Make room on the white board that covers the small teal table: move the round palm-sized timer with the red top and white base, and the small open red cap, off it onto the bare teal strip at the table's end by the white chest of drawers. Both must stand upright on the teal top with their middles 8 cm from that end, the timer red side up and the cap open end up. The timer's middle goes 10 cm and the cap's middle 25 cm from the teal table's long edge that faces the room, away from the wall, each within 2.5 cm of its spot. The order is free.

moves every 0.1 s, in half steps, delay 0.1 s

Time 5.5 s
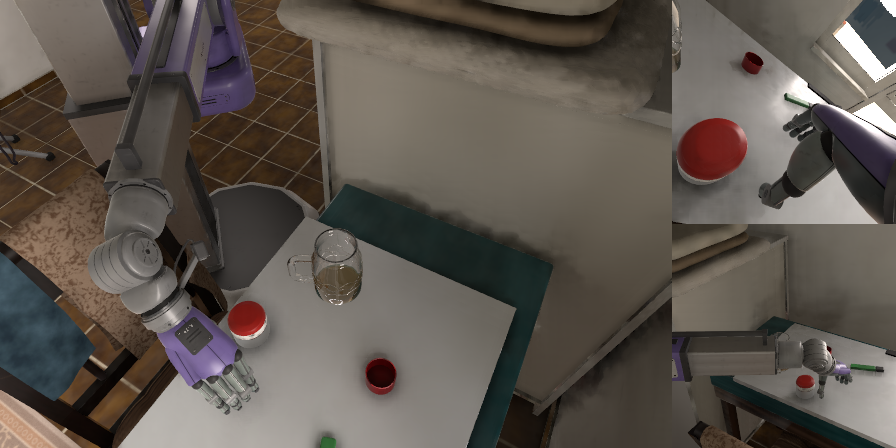C550 R449660313500600500576500435082t515499622i521596621m504596623r488597620l472596601e423609354

R508468534
R512488554
R515496570
R514500568
R513504555
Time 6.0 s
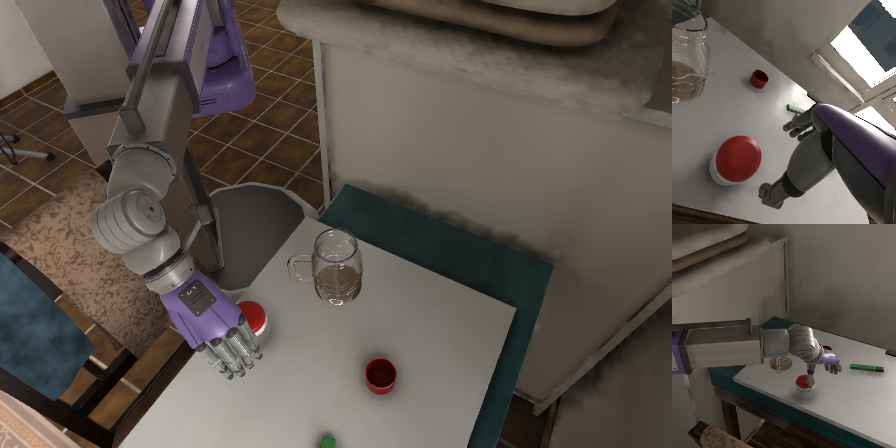C550 R451652326500600499576499435082t515499622i521596621m504596623r488597620l472596601e425602368

R509524535
R504544520
R501556508
R502556504
R501544502
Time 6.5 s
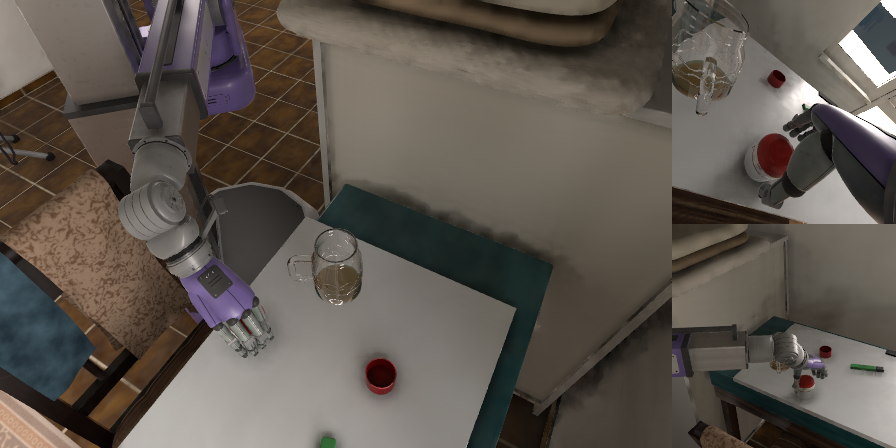C550 R453663333500600500576500435082t515499622i521596621m504596623r488597620l472596601e426612373

R501530502
R501514502
hold
hold
R504498509t500501500m500498500r500499500l500499501
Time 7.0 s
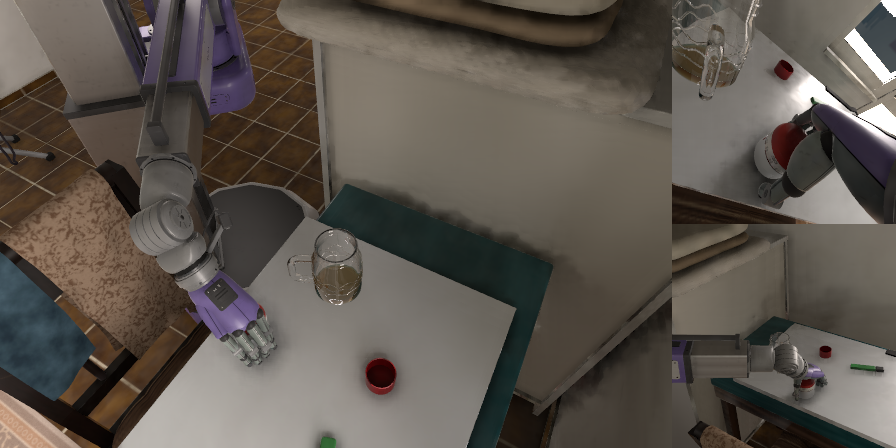C550 R453668333500600500576500435082t515499622i521596621m504596623r488597620l472596601e426616373

R505498517t500505500i500497501m500495500r500495500l500496502
R504498514t500508500i500494501m500492500r500492500l500493503
Rt500511500i500491502m500490500r500490500l500492503
Rt500510500i500499500m500489500r500489500l500491503
R501498502t500508500i500504499m500488500r500489500l500490503
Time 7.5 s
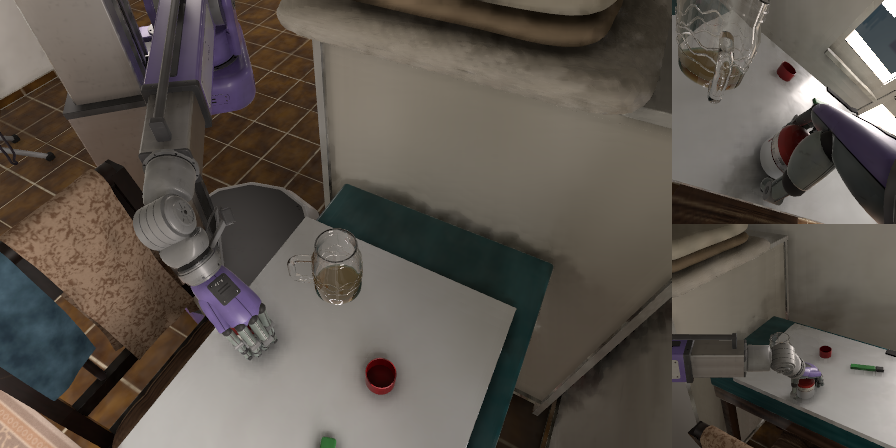C550 R453668335500600500576500435065t515508622i521589623m504586623r488588620l472588605e427616375

Rt500503500i500501500m500497500r500493500l500494502
Rt500507499i500490501r500499500l500499500
Rt501520497i499482501m500495498
Rt502530494i499480501m500491498
Ri499487500m500489498
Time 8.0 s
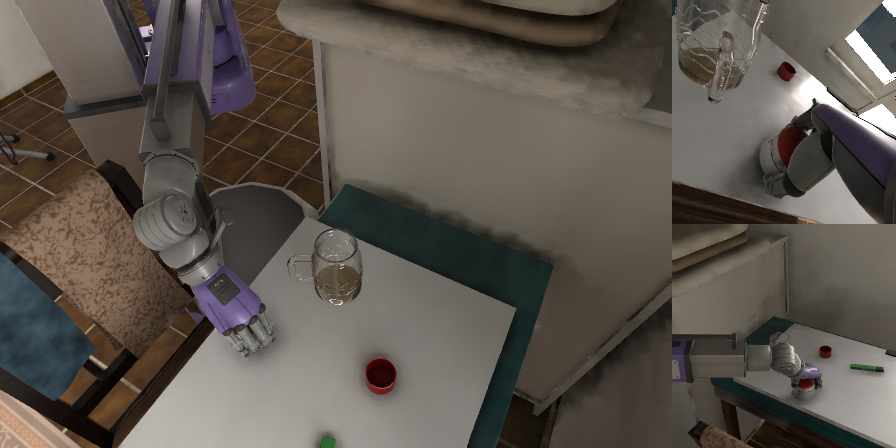C550 R453668335500600500576500435057t515512622i521584623m504583623r488580620l472582606e427616375

Rt502532492i500485499m501485498r500498500l500498500
Rt502533491r500495500l500495501
hold
Rm500485497
hold
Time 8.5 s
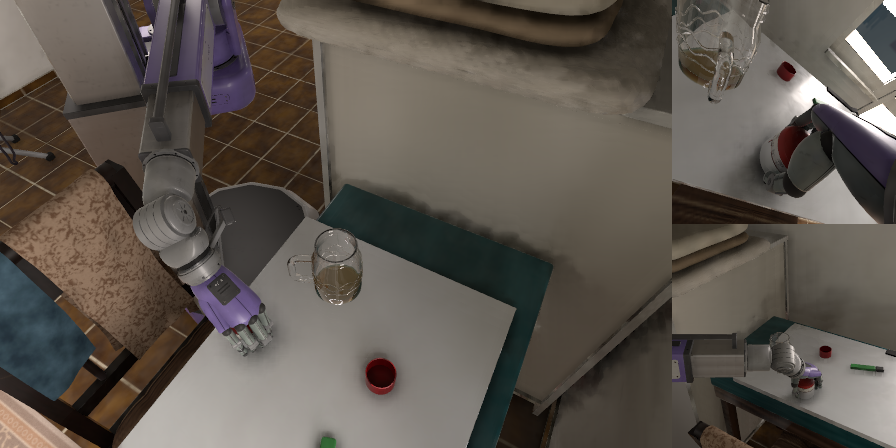C550 R453668335500600500576500435054t515513622i521582623m504583623r488577620l472579607e427615375

hold
hold
R501476502
R501450502500498500500r500495499
R504422505500490500500
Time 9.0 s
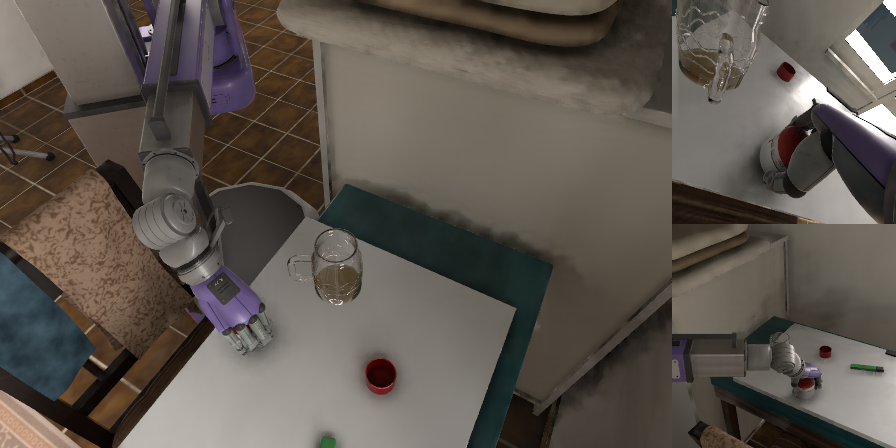C550 R453665335500600500576500435054t516513623i521582623m504583623r487577620l472578607e427611375

R508402509500484500500
R516394522500480500500r500498500
R525398533500478500500
R536408548500478500500
R546422561502478499500
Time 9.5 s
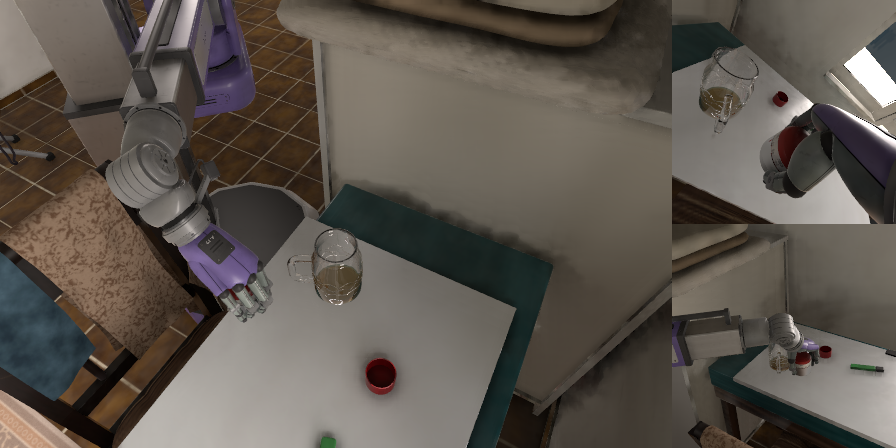C550 R457640340500600499586500448054t516513623i521582623m504583623r487576620l472578607e429590377

R555438572502478499500t500531491r501499500
R562452578500478500500
R564468584500478500500
R565478587502478499500
R566490589502478499500
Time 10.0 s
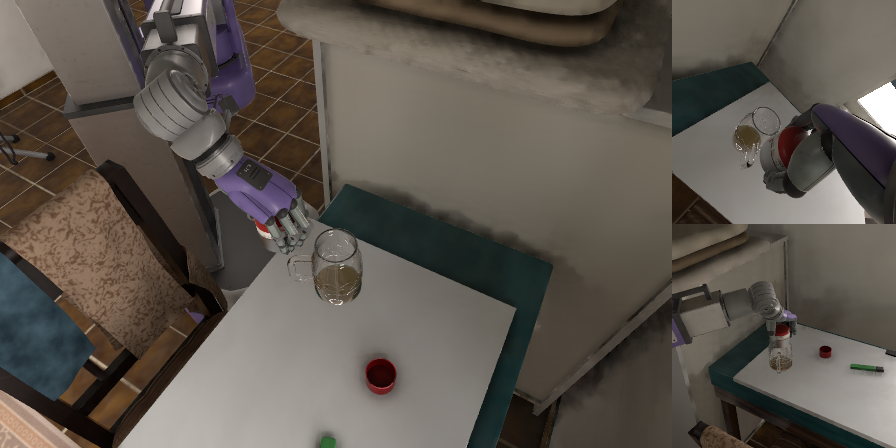C550 R471627357499600499594500465054t516513623i521582623m504583623r488576620l472578607e438582388

R567498587502478499500
R567506587502478499500t499531491
R567514587501478497500
R564528584501478497500
R560540579500478500500
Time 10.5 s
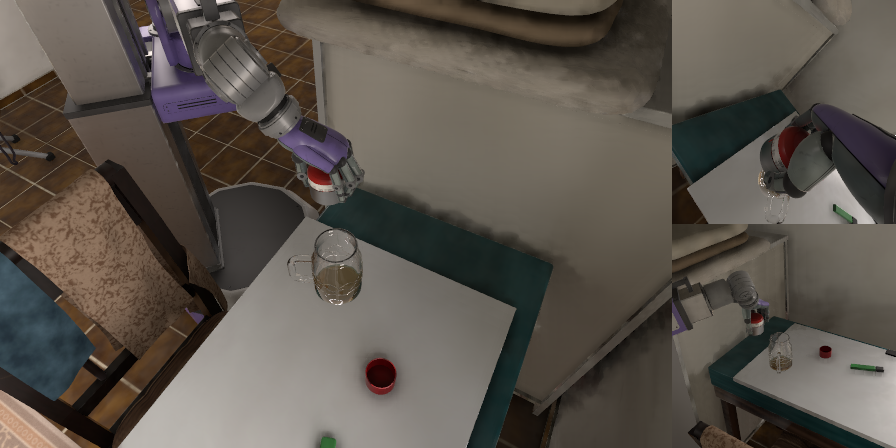C550 R491629382500600500599500486054t515513623i521582623m504583623r488576620l472578607e454584406

R555558572500478500500
R548570562502478499500
R539586551502478499500
R529594538501478497500
R517598525501480497500
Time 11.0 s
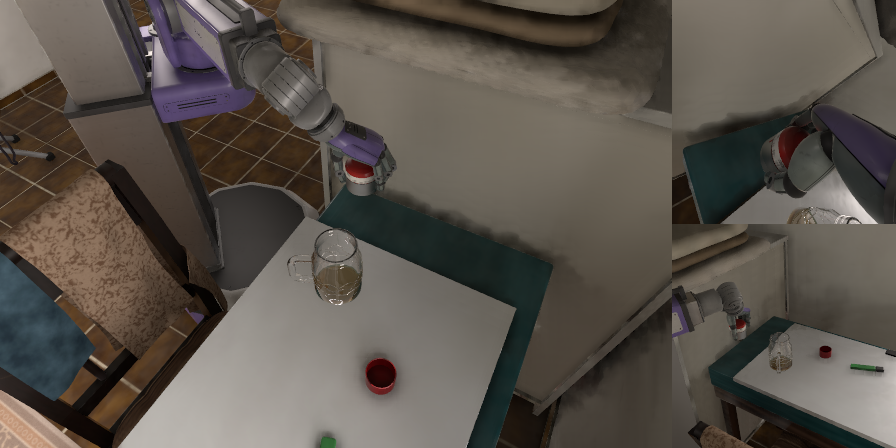C550 R504647399499600500600501507054t515513623i521582623m504583623r488576620l472578607e464600414

R511596515500484500500
R506584508
R501566502
R498546501499500498500
R500528500
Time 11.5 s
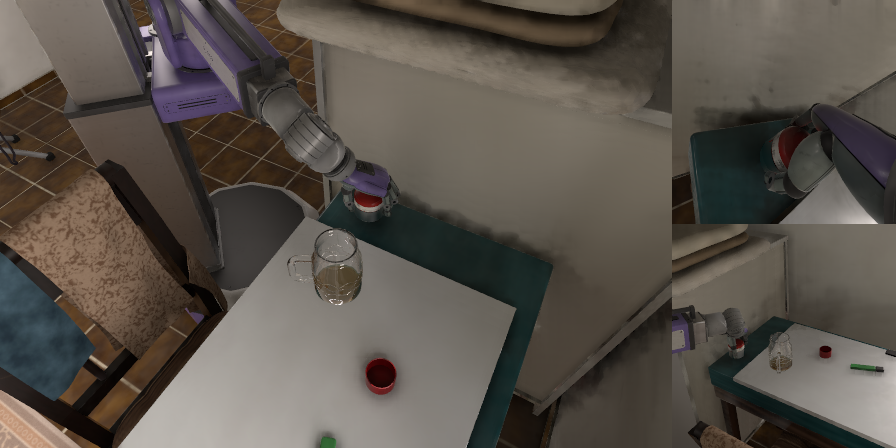C550 R506670401500600500599500516054t515513623i521582623m504583623r488576620l472578607e466617414

R501512502
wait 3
Rm501484497r500497499
R498500501
R497502499
hold
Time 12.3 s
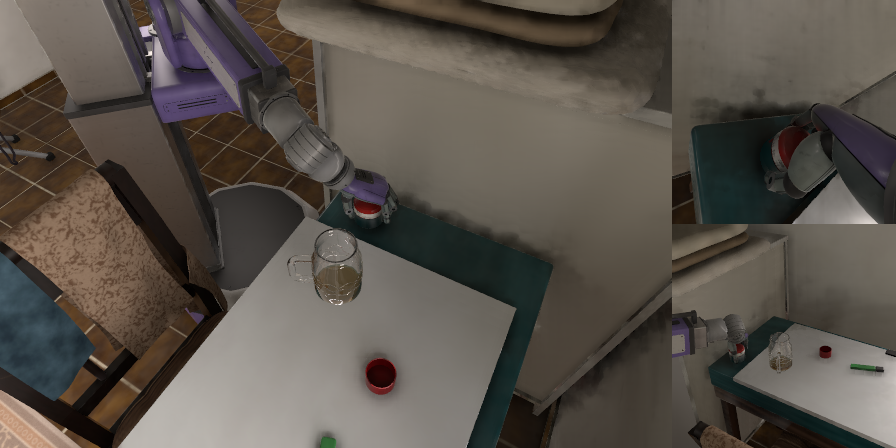C550 R506673401500600500599500516054t515513623i521582623m504583623r487576619l472578607e465619414

hold
R500500500
hold
R500498500
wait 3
R501500502t500519497i499491500m501490499r500498500
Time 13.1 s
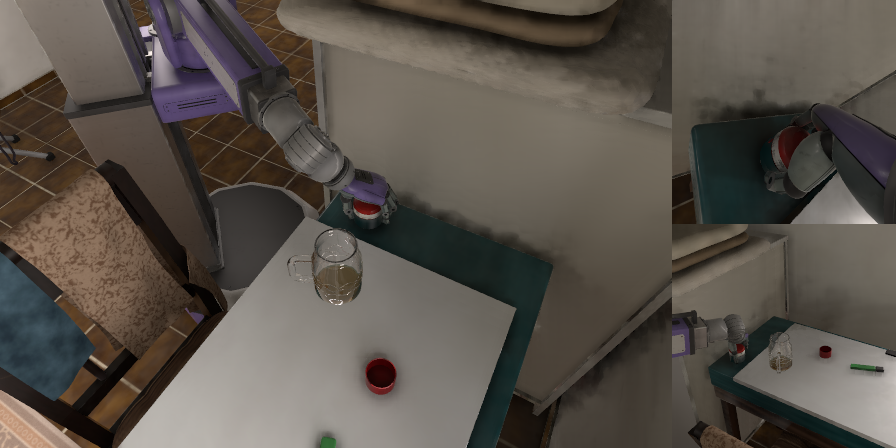C550 R506672401500600500599500516054t515513623i521582623m504583623r487576619l472578607e465619414

Rt500503500i500499500m500498500r500499500
Rt500499500i500501500m500501500r500501500
Rl500501500
Rt500500499i500501500m500501500r500502500l500502500
Ri500501500m500501500r500502500l500502500
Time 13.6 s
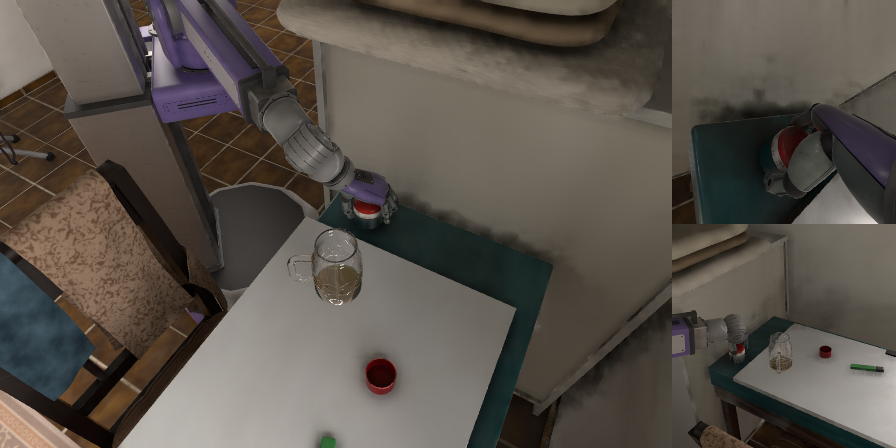C550 R506673401500600500599500516059t515511622i522584623m504585623r487578619l472579607e465619414

Rt500496500i500504500m500504500r500504500l500504499
Rt500491500i500508499m500507500r500510500l500508498
Ri500509499m500506500r500511500l501508498
Rt500497499i499507498m500502499l500508498
Rt500502500i499502500m500499500
Ri500498501
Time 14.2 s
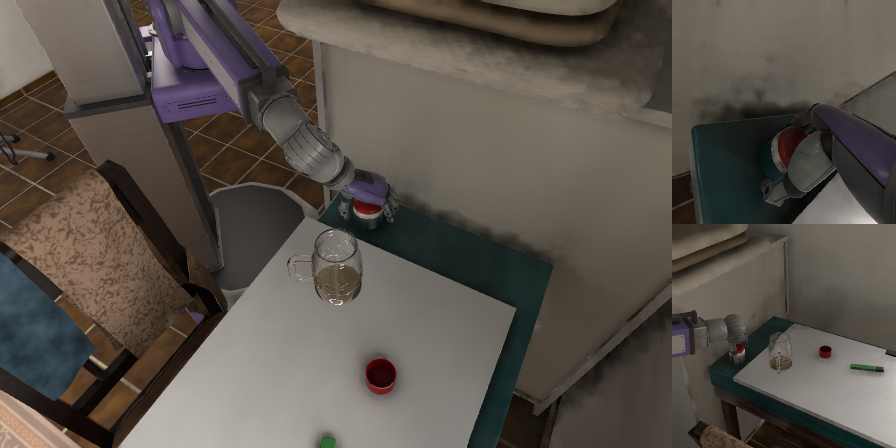C550 R506673401500600500599500516074t515503622i521594622m504591623r487589619l472588604e465619414

Ri500496501m500499500
Ri500496501
hold
R500490500t501499500i500501500m500502500r500502500l500502499
R501468497i500501500
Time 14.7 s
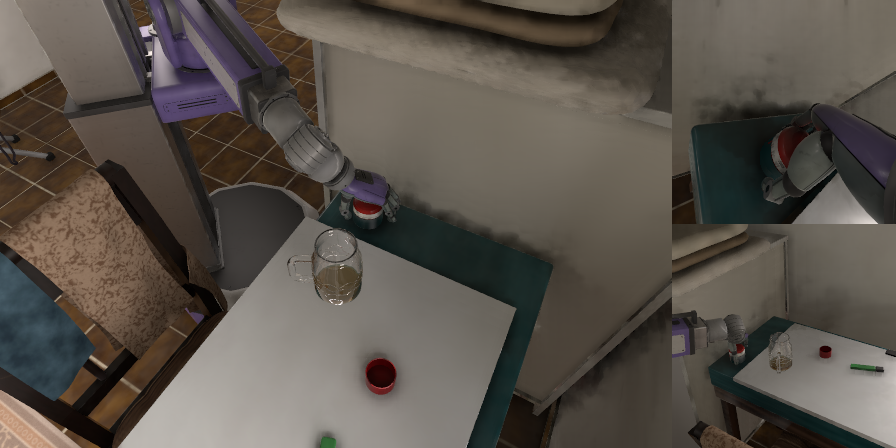C550 R506673401500600500599500516069t514505622i521590623m504589623r487590619l472590604e465619414

R507448486500502500500
R521440463500506500500
R534444438500510500500
R545460418500512500500
R552476408500512500500
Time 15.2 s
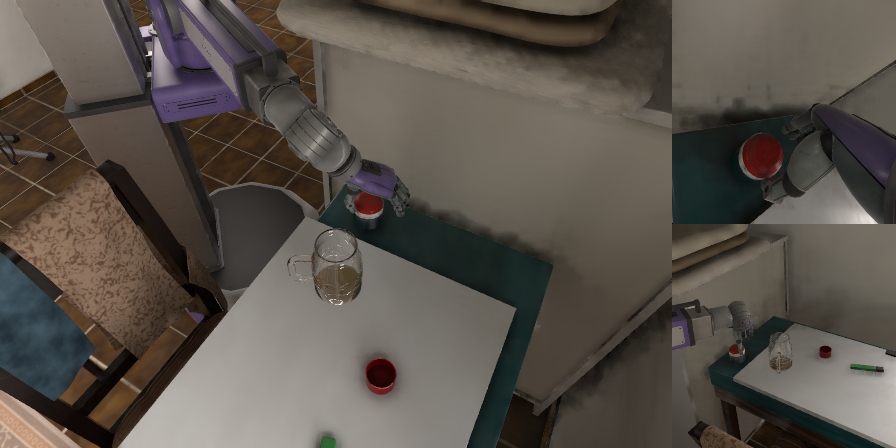C550 R511659391500600500599500511072t515504622i521591622m504591623r487592619l472592603e471607403

R554488403500514500500
R550494398497514499500
R542498393497512499500
R526500393499512498500
R508500392499512498500
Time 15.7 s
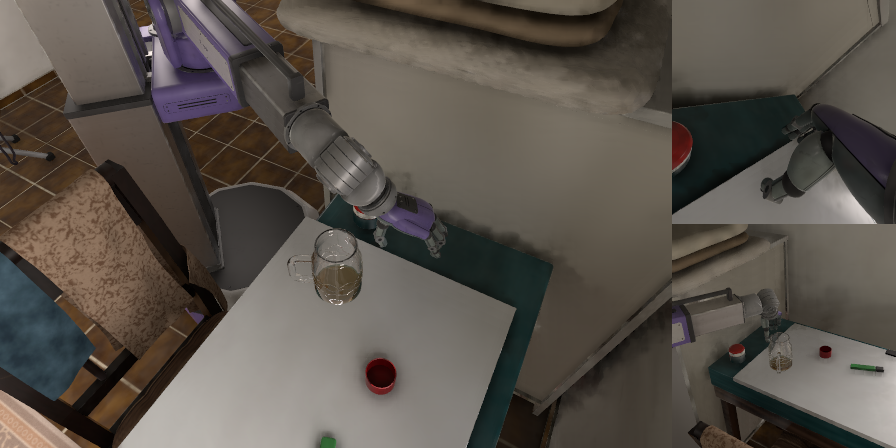C550 R522657366500600500600500501072t515504622i521591622m504591623r487592619l472592603e482606384

R490498389497514499500
R472498393498514501500
R459500394498512501500
R452500399497512499500
R454500407497512499500
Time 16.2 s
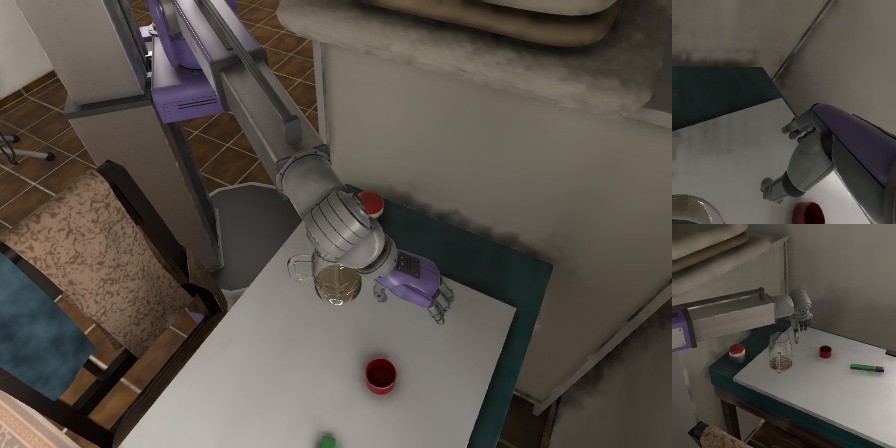C550 R517657334500600501599500488072t515504622i521591622m504591623r487592619l472592603e477606354

R458502416498510501500
R463508429498506501500
R474512448
R486512471
R493506490
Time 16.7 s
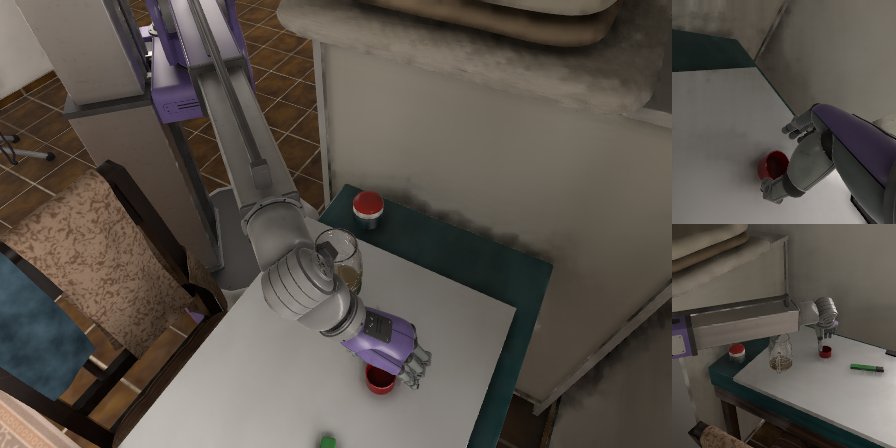C550 R508659316500600500598500482072t515504622i521591622m504591623r487592619l472592603e471608341

hold
hold
hold
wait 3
R501496502
hold
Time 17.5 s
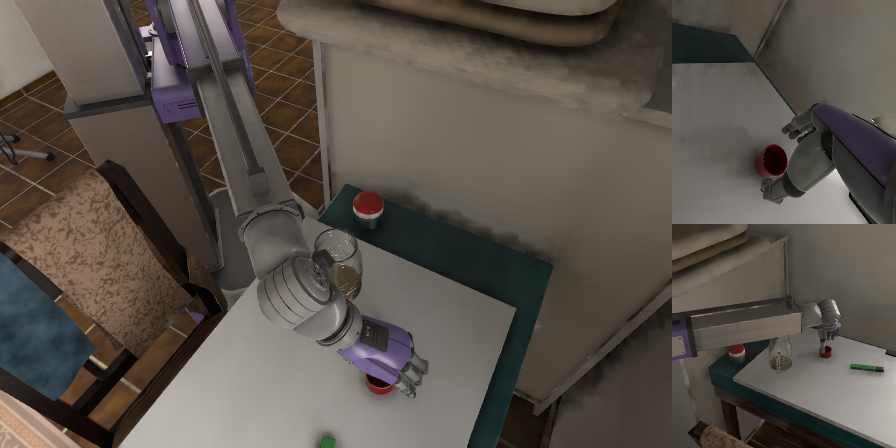C550 R507660314500600500598500482072t515504622i521591622m504591623r487592619l472592603e470609339

hold
hold
R500512500
R500528500
R500534500
R501530502
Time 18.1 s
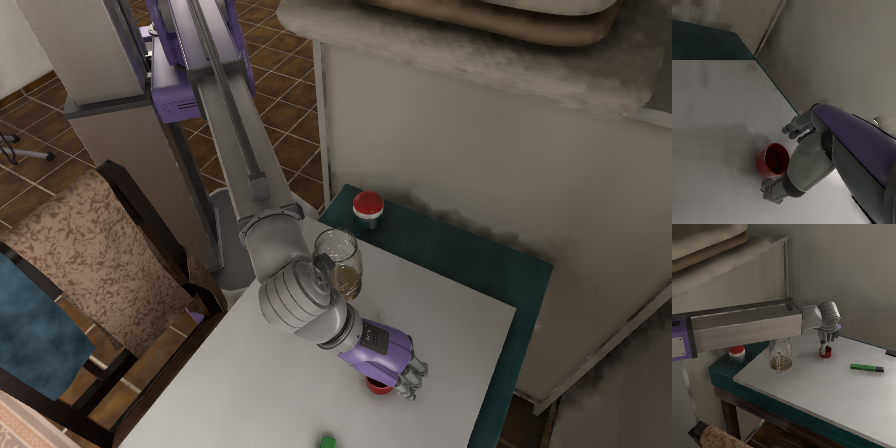C550 R507663314500600500598500482072t515504622i521591622m504591623r487592619l472592603e470611339

R501526502
R501520502
hold
R499500503
hold
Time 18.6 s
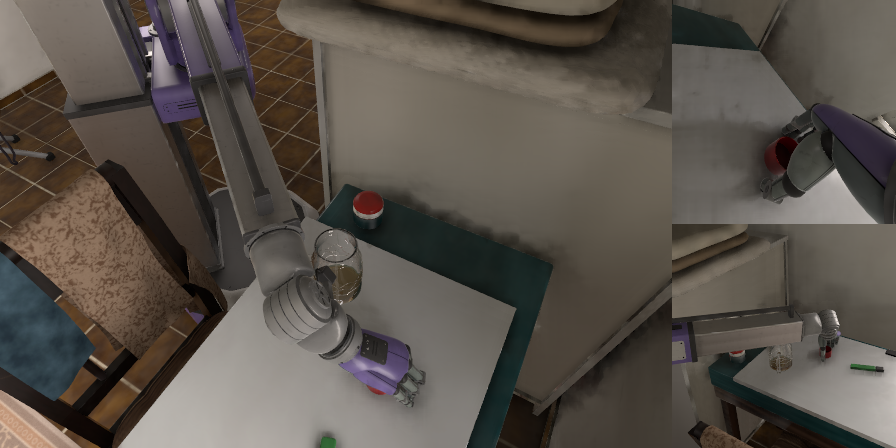C550 R507669314500600500598500482072t515504622i521591622m504591623r487592619l472592603e470617339

hold
Rt500502500i500498500m500498500r501498500l500499501
Rt500506500i500495501m500495500r501494500l500496502
Rt500509500i500492501m500492500r500491500l500493502
Rt500511500i500490500m500490500r500489500l500491503
Ri500490500m500489500r500489500l501490502
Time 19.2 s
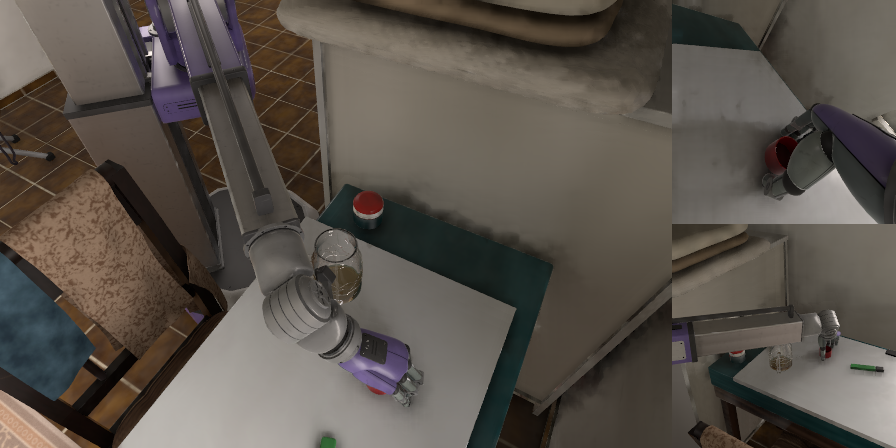C550 R507669314500600500598500482056t515512622i521583623m504584623r487583619l472585605e470617339

Rt500505500i500492500m500488500r500489500l501493502
Rt500504500i500492500m500488500r500489500l500492501
Rt499505500m500495500r500495500l500492501
Rt499494500i500493500m500501500r500496500l500493501
Rt500501499m500497499r500496500l500493500
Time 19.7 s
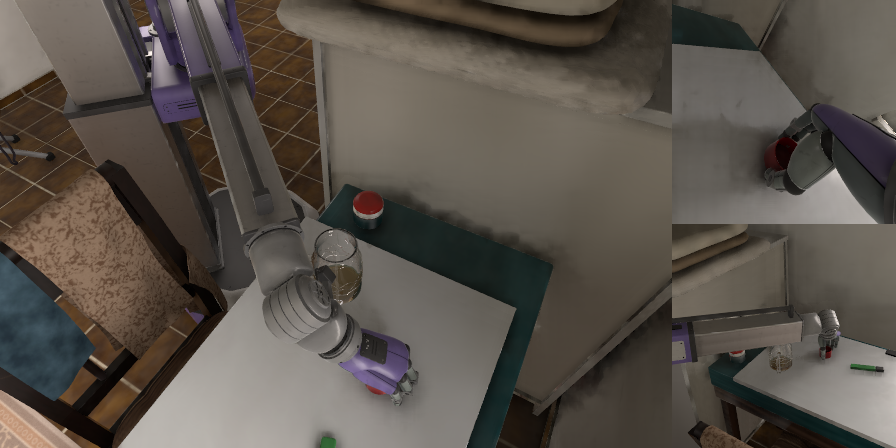C550 R507669314500600500598500482041t515517623i521573623m504573624r488570619l472573608e470617339

R501498502t501510497i500493499m500494498
Rt502521495i500490498m500492498
Rt501514497i500493498m500495498
Rt500515497i499489498m500492498r500498500l500499500
Rr500496500l500497500
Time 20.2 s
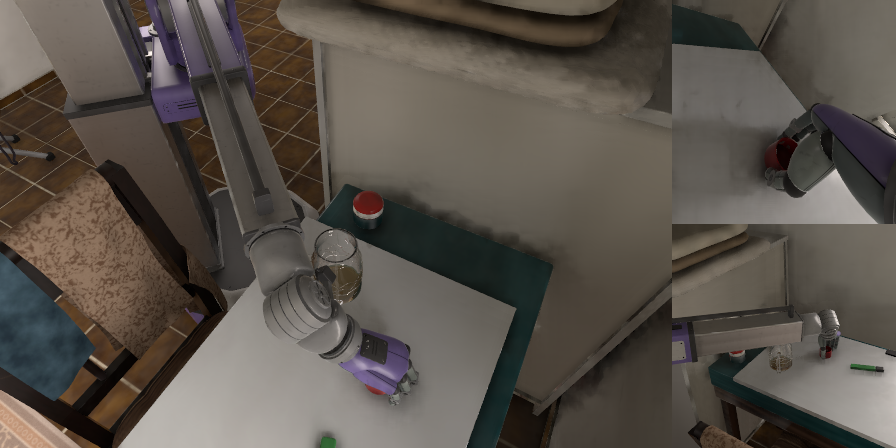C550 R507669314500600500598500482039t516517622i521570623m504572623r488566619l472568607e470617339

hold
Ri500490498
R501494502
R502478506
R505460513500496500500
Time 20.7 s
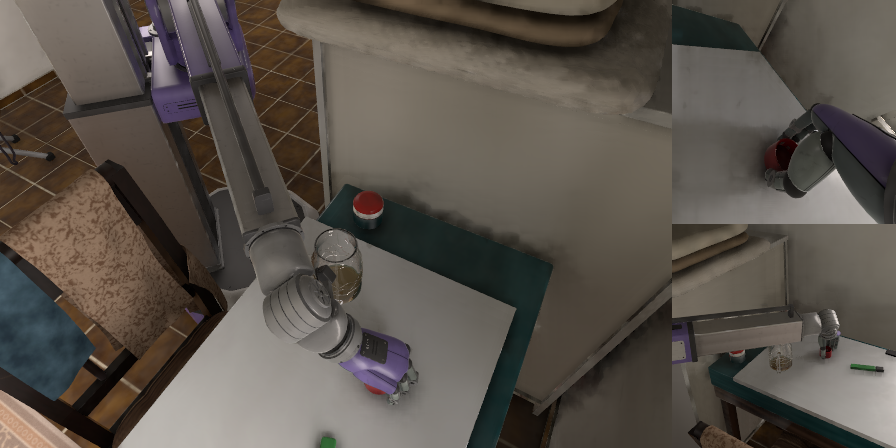C550 R507669314500600500598500482038t515516622i521569623m503571623r488563620l472565607e470617339

R515452535500490500500
R525456559500486500500
R534464579500484500500
R539474592500480500500t500516497m501493499
R541484596500480500500t500517497
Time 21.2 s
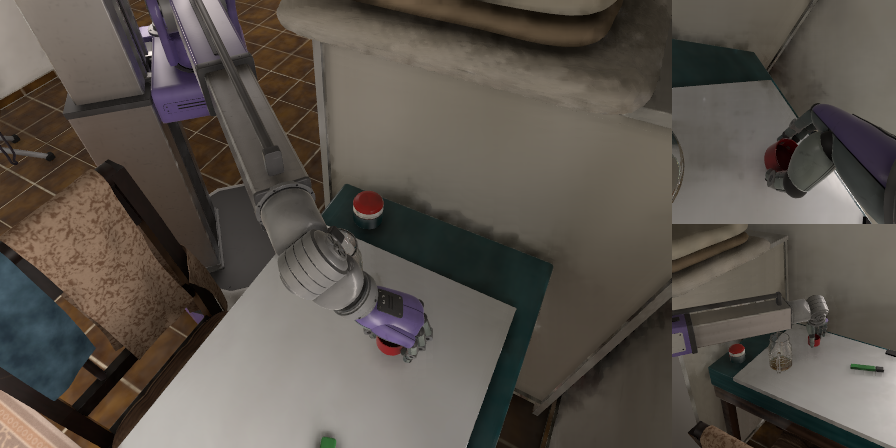C550 R514658330500600499600500495038t515516622i521569623m503571623r488563620l472565607e476607352

R543490595502480499500t500519496i499489498m501492498
R544494599502480499500t500517497i499490498
R542498598500480500500
R541502596500480500500t500516497i500491498m500493498
R542506598503480501500
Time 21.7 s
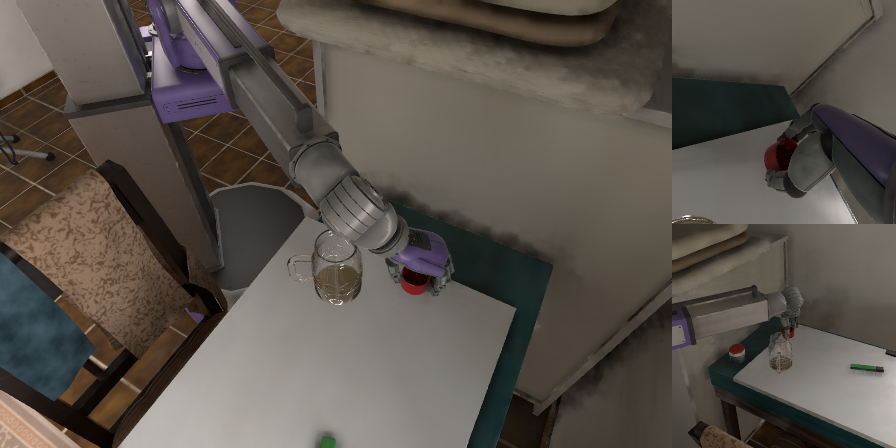C550 R525657353500600499599500512039t515516622i521568623m504571623r488563620l472565607e484606367

R541512596503480501500t500517496
R540520594502480499500t501520496i499490498m501492498
R535534583500480500500t501522495i499489498
R530544570500484500500t501523495i499488498m501491498
R523550549502488499500m500491497r500497499
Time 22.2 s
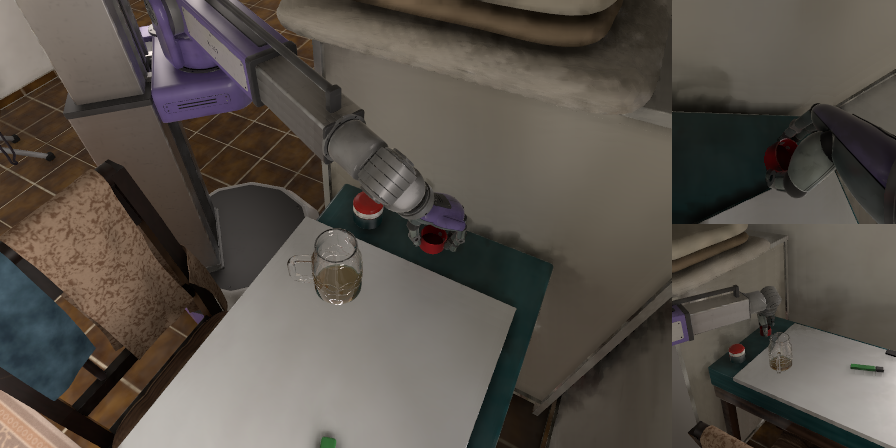C550 R537664379500600499595501531038t515517622i521569623m504571624r488563620l472565607e496612387

R512550528502494499500t501522495
R505540511
R499526503t500515497i500491498m501493498r500498500
R498512501
Rt500516497r500499500
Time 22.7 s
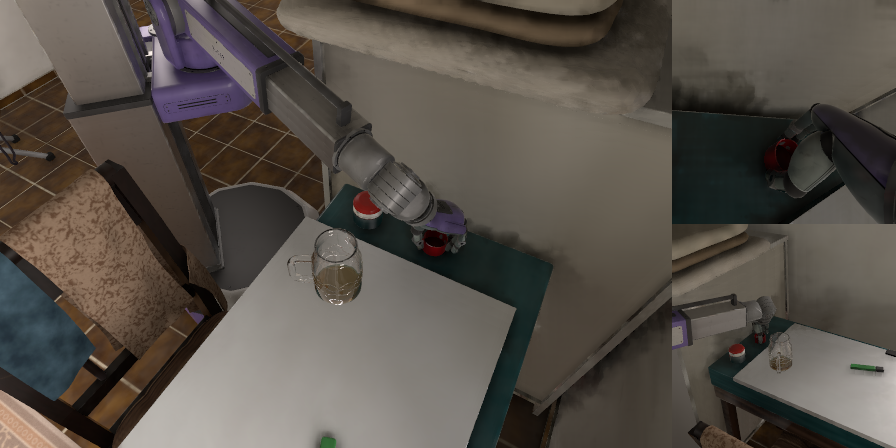C550 R538674382500600500594500533038t515516622i521568623m504571623r487562619l472565607e498620389

Rr500500499
hold
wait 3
R499500498
hold
R498498501
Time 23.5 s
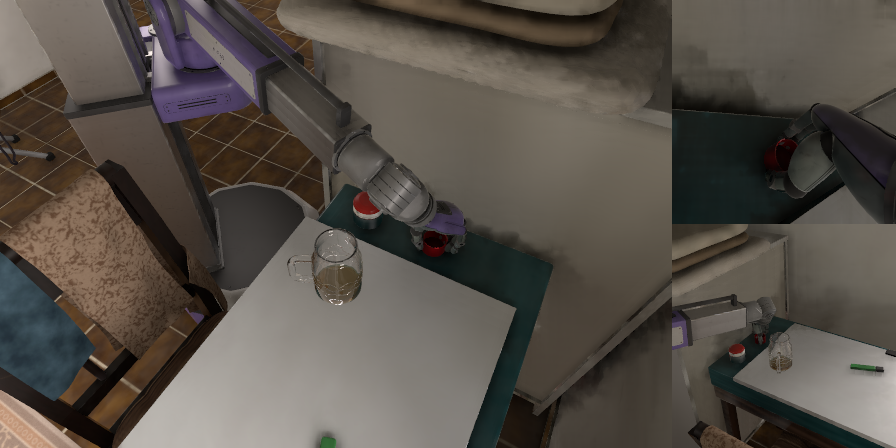C550 R538674382500600500594500533039t515516622i521568623m504571623r487563619l472565607e498621389

hold
hold
Rt500508499i500496499m500496499
Rt499500500i499500500m500499500
Rt500499500i500501500m500501500r500501500l500501500
Rm500501500
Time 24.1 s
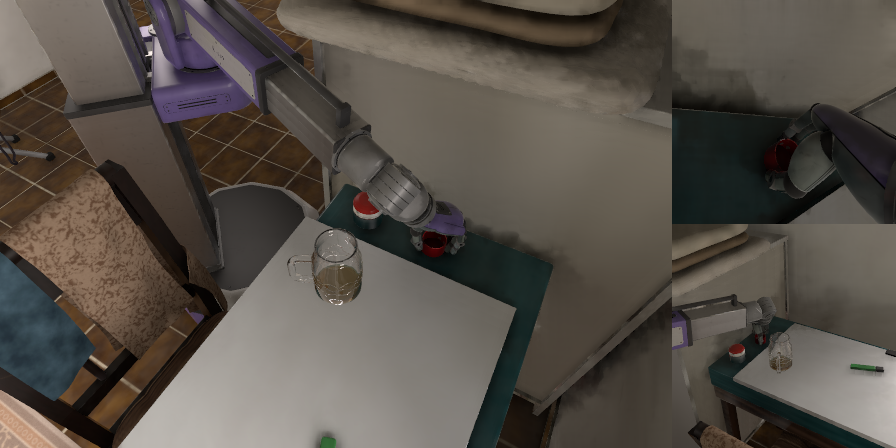C550 R538674382500600500594500533041t514515622i521569623m504571624r487563619l472565607e498620389

Rt500499500i500501500m500501500r500502500l500502500
Ri500501500m500501500r500502500l500502500
Rt500495500i500505500m500506500r500506500l500506500
Rt500494499i500511500m500510499r500511500l500513500
Rt500493499i500514500m500512499r500515501l499517498
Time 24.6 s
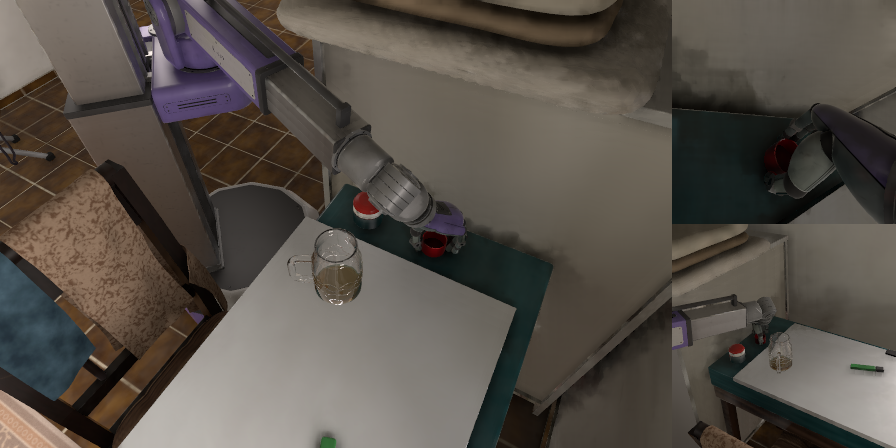C550 R538674382500600500594500533051t515510622i521575623m504578623r487569619l472572608e498620389

Rt500497500r500515501l501513498
Rt501500500r500512500l500509498
Rt501502500m500501500
Rt500503500l500502499
Rt500502500
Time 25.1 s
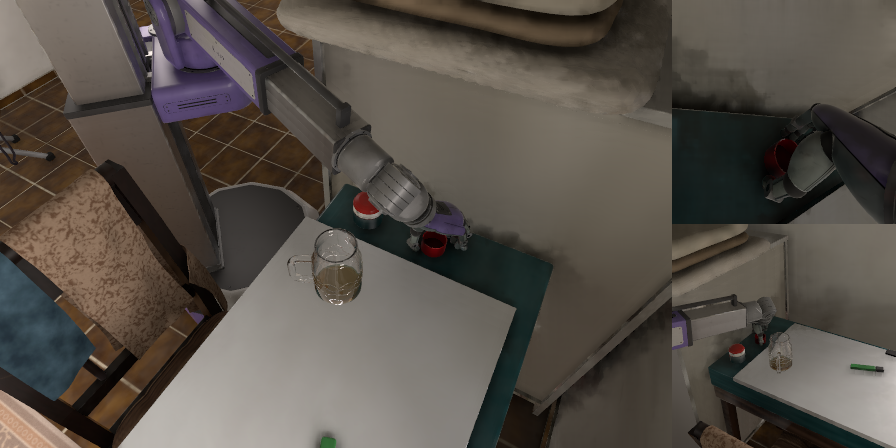C550 R538674382500600500594500533062t515508622i521585623m504586623r487586619l472587605e498620389

R500488500
R501468502
R499444503
R498420501
R495410493
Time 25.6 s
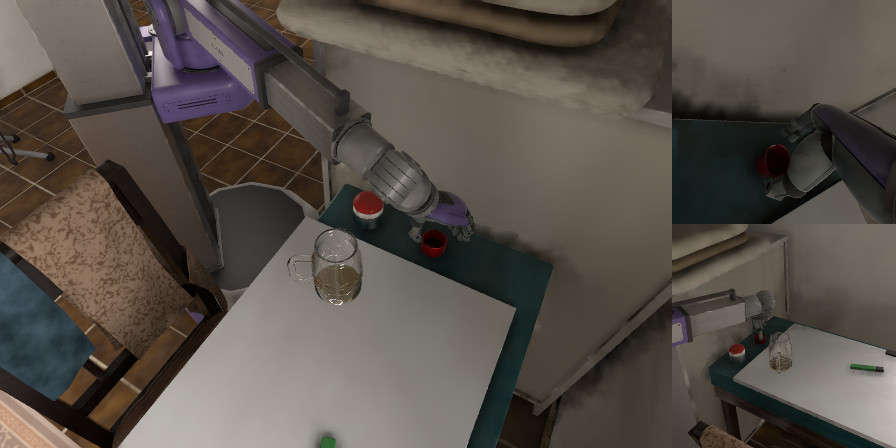C550 R538663382500600500594500533061t515510622i521585623m504586623r487586619l472587605e497611389

R490410481
R484418472
R479430466
R480446467
R484462472
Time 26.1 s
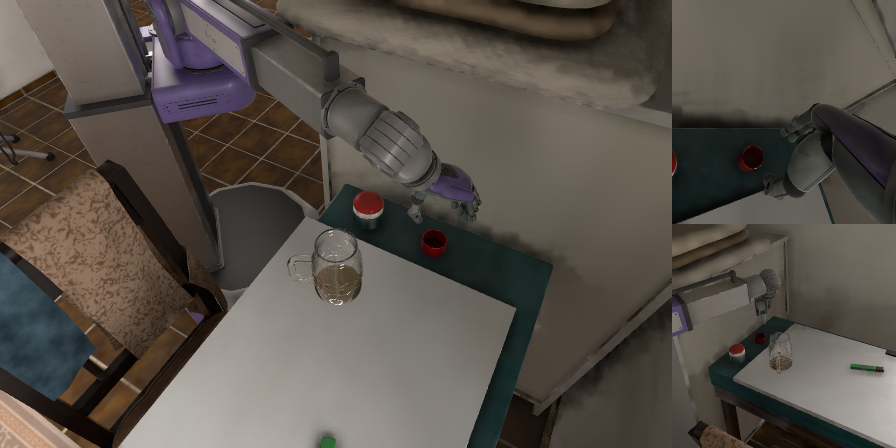C550 R534644376500600500594500533061t515510622i521585623m504586623r487586619l472587605e495596384

R488476483
R494488492
hold
hold
R499498503
